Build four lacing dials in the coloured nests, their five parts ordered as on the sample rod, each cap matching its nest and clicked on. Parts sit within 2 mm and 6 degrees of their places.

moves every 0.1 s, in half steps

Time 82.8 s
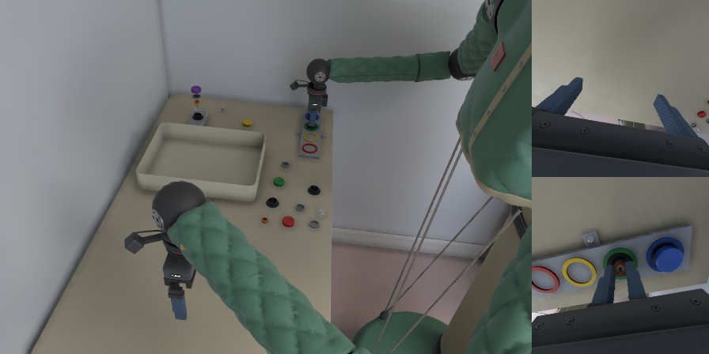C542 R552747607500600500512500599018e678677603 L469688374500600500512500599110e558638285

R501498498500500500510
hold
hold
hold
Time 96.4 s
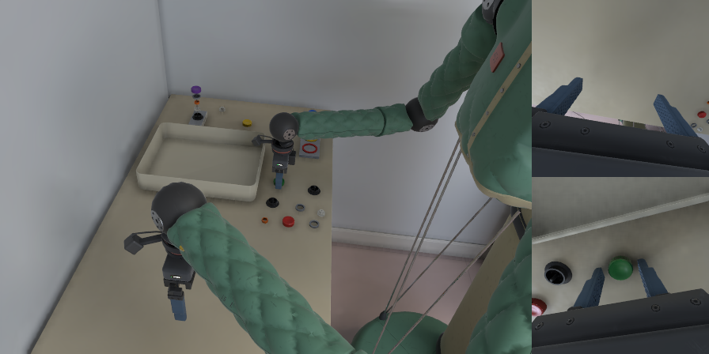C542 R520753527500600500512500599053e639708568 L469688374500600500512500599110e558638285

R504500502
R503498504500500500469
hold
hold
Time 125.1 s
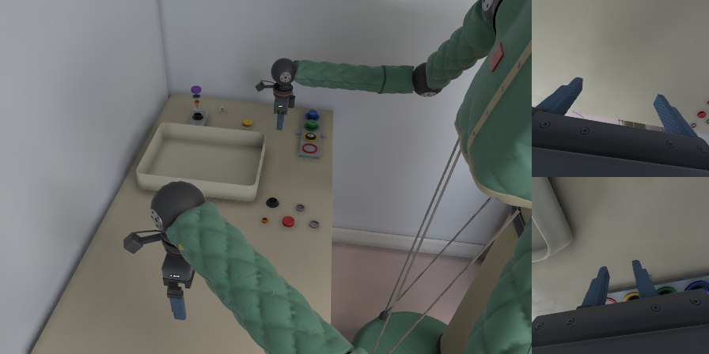C542 R518740591501600500512500599037e648690596 L468688374500600500512500599110e558638285

R393494505
R393496505
R390496506
R392498507
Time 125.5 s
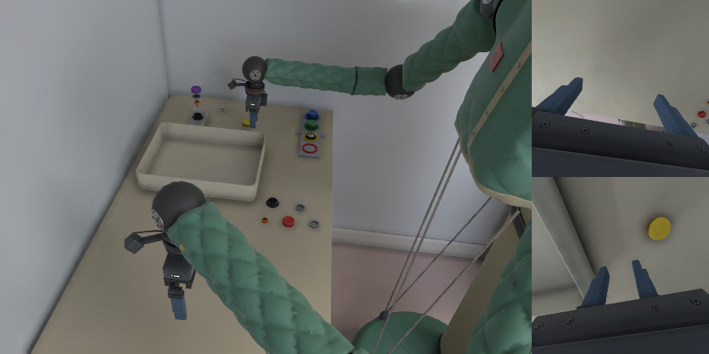C542 R497740592500600500512500599037e623690591 L469688374500600500512500599110e558638284

R392498507
R394500508
R394500508
R403506506
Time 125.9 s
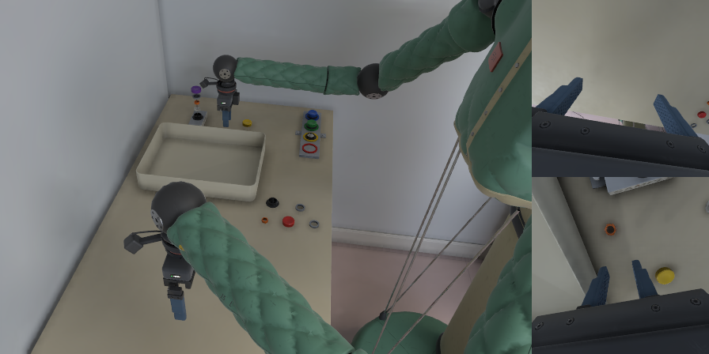C542 R469741593501600499512501599037e599687585 L469688374500600500512500599110e559638284

R418512504
R450518502
R481520502
R502518501
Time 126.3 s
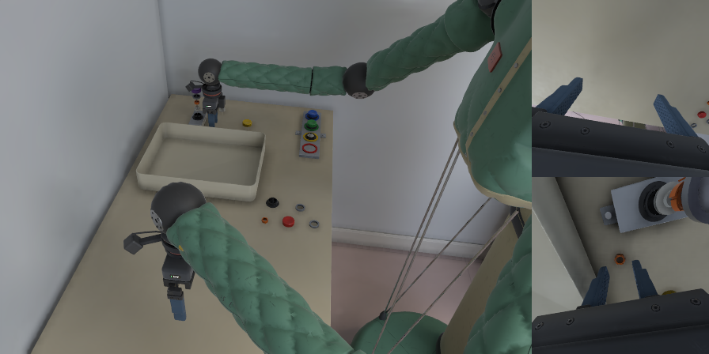C542 R460745594500600500512500599037e586684580 L469688374500600500512500599110e559638284

R504508502
hold
hold
hold
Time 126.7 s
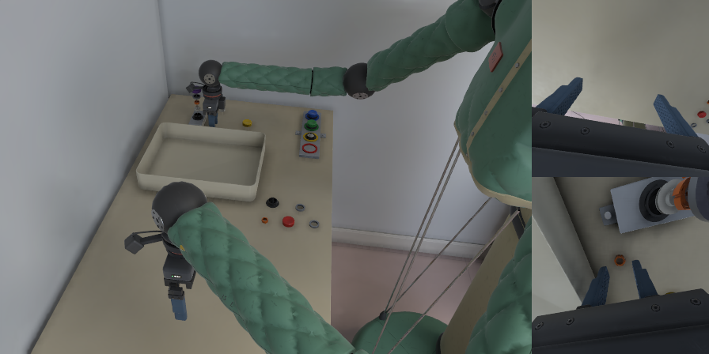C542 R460746594500600500512500599037e586684579 L469688374500600500512500599110e559638284

hold
hold
R504496502
hold
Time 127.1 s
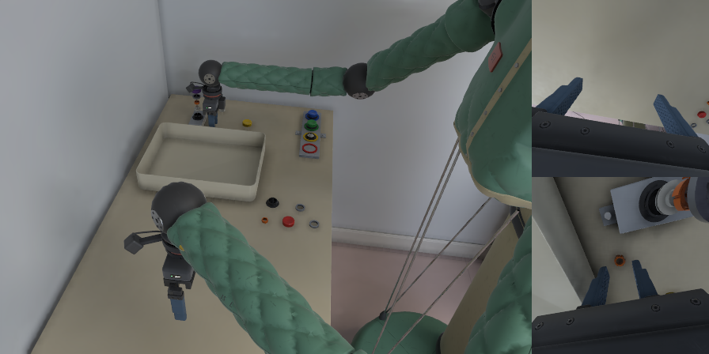C542 R460746594500600500512500599037e586684579 L469688374500600500512500599110e559638284

hold
R504500502
R503516499
R501532498
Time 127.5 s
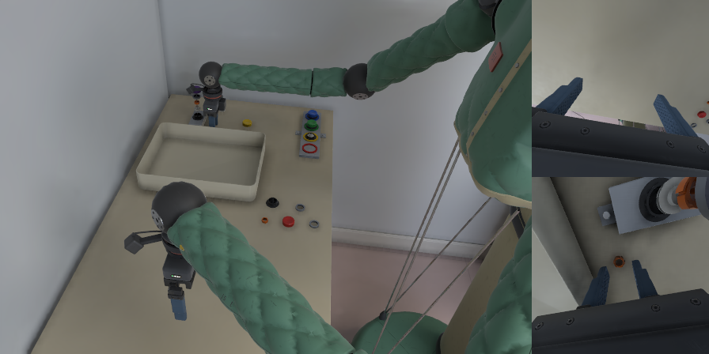C542 R460749594500600500512500599037e586684579 L469688374500600500512500599110e559638284

R501530498
R502518501
hold
hold
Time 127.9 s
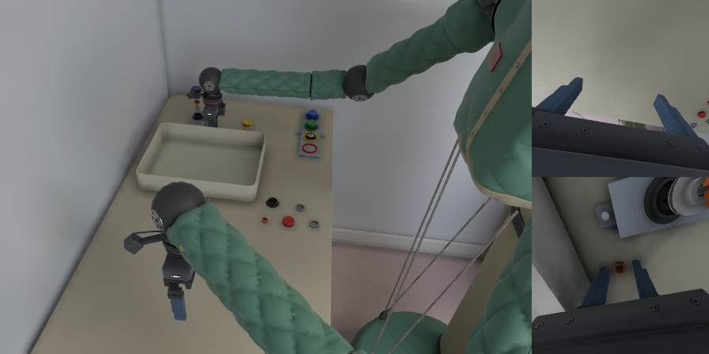C542 R460753594500600500512500599037e586685577 L469688374500600500512500599110e559638284

R503498499499500502471
hold
hold
R502498501
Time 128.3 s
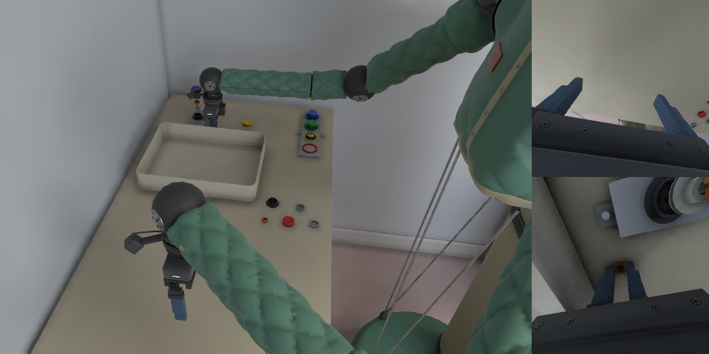C542 R460753593499600500512501599019e586685577 L469688374500600500512500599110e559638284

hold
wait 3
R504482502
R506466501
R524448501499500497500
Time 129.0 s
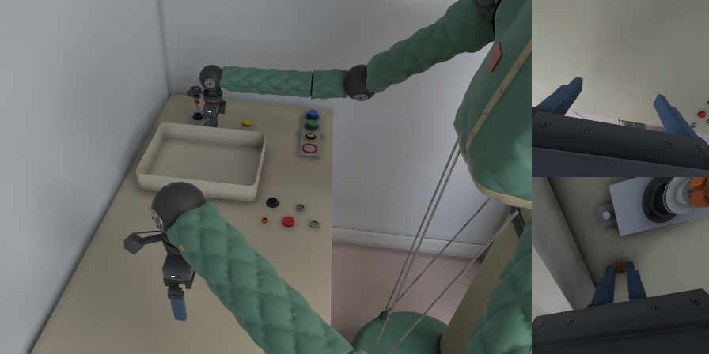C542 R460749594499600500512500599019e587685578 L469688374500600500512500599110e559638284

R550444498500500496500
R578452496498500495500
R600464496499500493500
R611476496499500493500
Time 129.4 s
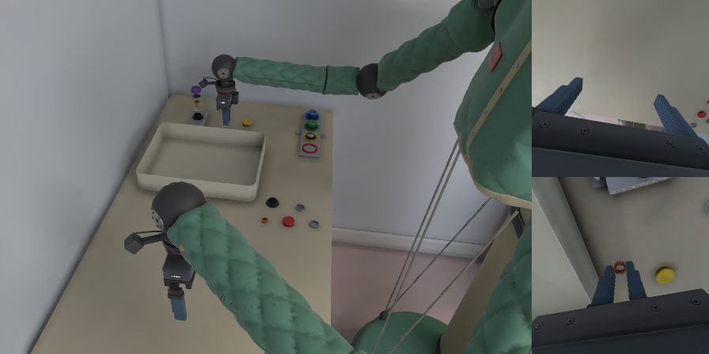C542 R475739593503600500512500599019e601687585 L469688374500600500512500599110e559638284

R614486496497500492500
R613494493497500492500
R610496494499500493500
R612498495499500493500
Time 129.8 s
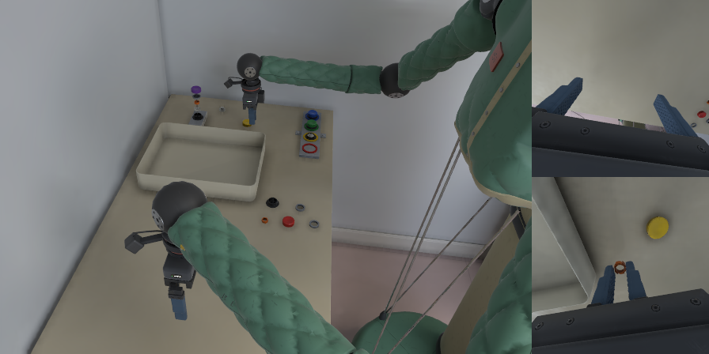C542 R499737592508600499512500599019e622689592 L469688374500600500512500599110e559638284

R614500494497500492500
R614500494497502492500e584502510
R614500494499502493500e585500508
R604502493499500493500e577488516
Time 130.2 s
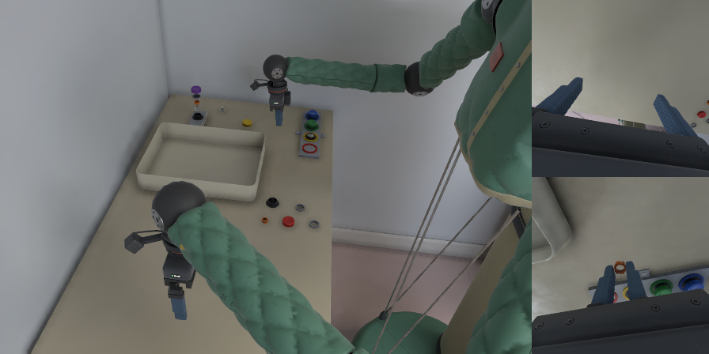C542 R523737591512599498512500599019e643689596 L469688374500600500512500599110e559638284

R594502495499500493500e566462539
R581504498499500493500e551458541
R572506498499500493500
R555508496498500495500
